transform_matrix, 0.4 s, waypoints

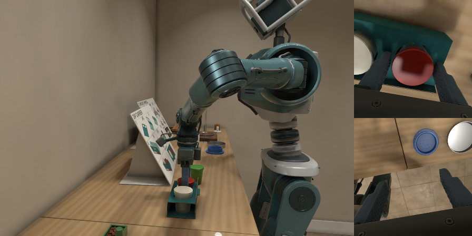R 231 -379 310, 0 0 -100, 1 -100 0, 76. L 341 209 62, 0 0 -100, -1 -100 0, 62. Base. Camera 284 1067 384, 10 -99 -13, -99 -11 2
right matrix: 1.000 0.014 0.003 0.231 0.014 -1.000 0.000 -0.379 0.003 0.000 -1.000 0.310; gripper: 0.076
left matrix: 1.000 -0.012 0.001 0.341 -0.012 -1.000 0.000 0.209 0.001 0.000 -1.000 0.062; gripper: 0.062
base: 0.000 0.000 0.000

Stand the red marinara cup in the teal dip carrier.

right matrix: 1.000 0.014 0.002 0.231 0.014 -1.000 0.000 -0.379 0.003 0.000 -1.000 0.309
left matrix: 1.000 -0.012 0.002 0.341 -0.012 -1.000 -0.001 0.209 0.002 0.000 -1.000 0.066; gripper: 0.066
